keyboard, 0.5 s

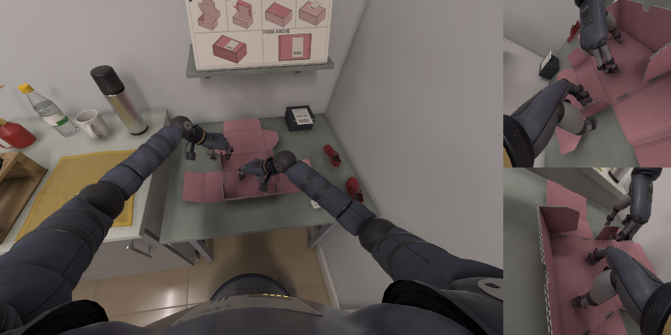R 4 655 405, -1 100 1, -85 -2 53, 82, tips 15 -2 125, 24 96 125, 6 96 126, -10 40 66, -22 39 60. L -130 614 504, -3 99 14, -98 0 -20, 35, tips 15 -21 125, 23 -71 126, 6 -70 125, -10 -40 66, -21 -39 60. Base. Head -3 54. Camera 672, 0 81 59, 100 0 0

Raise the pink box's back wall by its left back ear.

R> z4 thumb 0 -1 0 middle 1 1 1 L> x13 thumb 0 -5 0 index 0 6 0 middle 0 6 1 little 1 0 0
